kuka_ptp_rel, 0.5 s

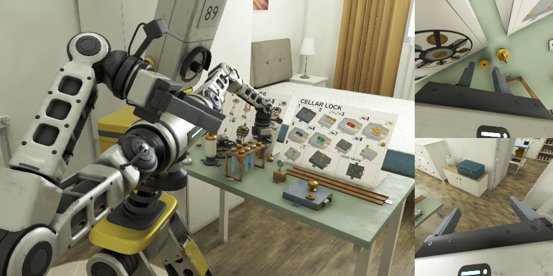R joints 45 87 42 140 -70 101 34, 251 -295 492, 90 13 -42, 24 -95 22, 110. L joints 37 104 -88 63 -51 55 -27, 149 722 40, 0 1 -100, 46 -89 0, 40. Torso joints 358. Base. Camera 409 -784 652, -31 89 -34, 95 33 0

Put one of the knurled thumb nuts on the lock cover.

R: PTP_REL {A1 0.05, A2 -0.22, A3 0.08, A4 0.00, A5 -0.02, A6 0.22, A7 -0.03}
L: PTP_REL {A1 -0.36, A2 -2.80, A3 -2.89, A4 -1.98, A5 2.53, A6 -2.70, A7 -1.51}
